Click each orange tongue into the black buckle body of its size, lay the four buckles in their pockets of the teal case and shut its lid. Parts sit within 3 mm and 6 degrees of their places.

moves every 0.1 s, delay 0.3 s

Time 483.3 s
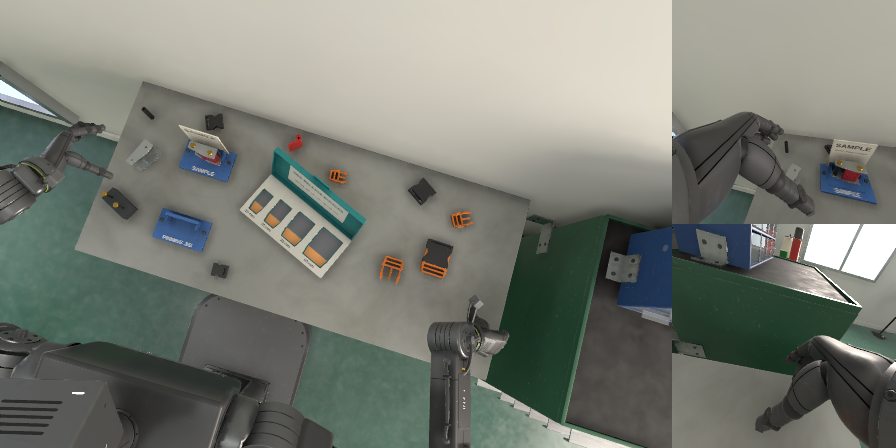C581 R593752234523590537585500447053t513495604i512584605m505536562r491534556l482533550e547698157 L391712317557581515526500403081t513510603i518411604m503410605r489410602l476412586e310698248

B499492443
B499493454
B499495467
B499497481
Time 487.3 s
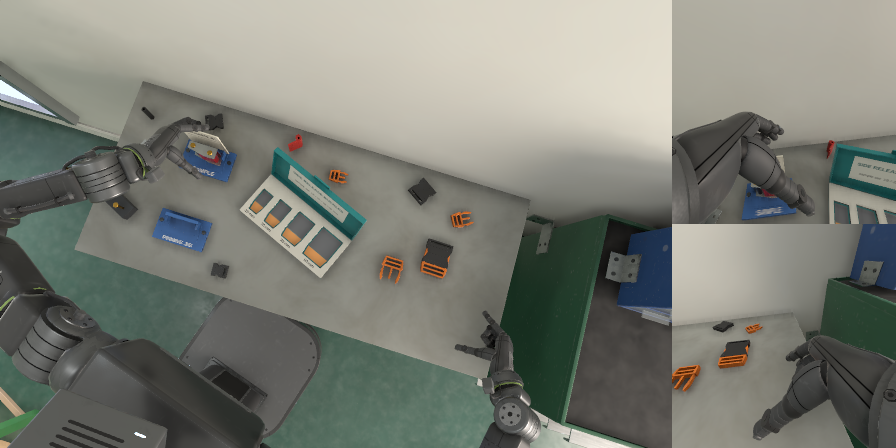C581 R583747229447574542567506574059t513490603i513588604m505536562r491534556l482533550e547705133 L438712318558581497494500400081t513510603i518411604m503410605r489410602l476412586e340697277

R473510570499480492500
R475511565499481492500
R480514550499486493500
R486515533500491495500
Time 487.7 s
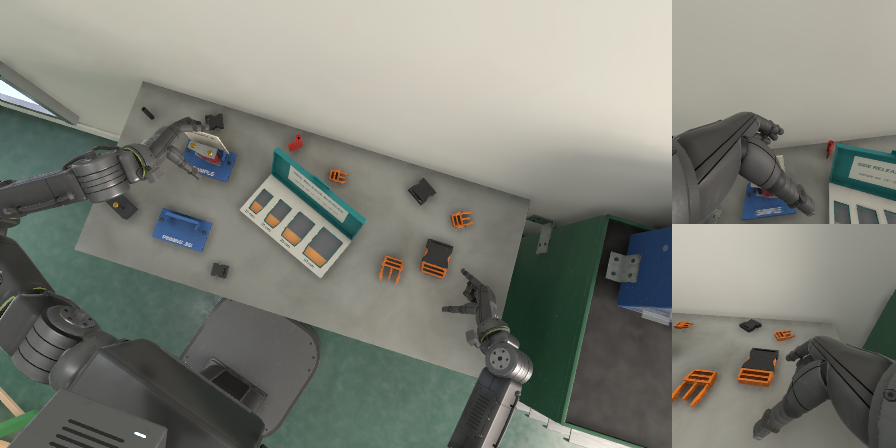C581 R575751250445578528548503587059t513490603i513588604m505536562r491534556l482533550e550716154 L438712318558581497494500400081t513510603i518411604m503410605r489410602l476412586e340697277

R492511517
R496506506
hold
hold
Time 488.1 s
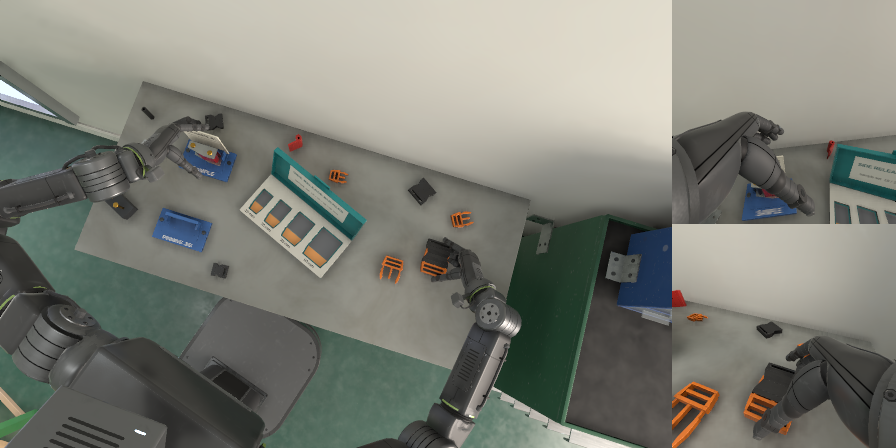C581 R569756268446582518532501595059t513490603i513588604m505536562r491534556l482533550e549721173 L438712318558581497494500400081t513510603i518411604m503410605r489410602l476412586e340697277

hold
hold
hold
hold
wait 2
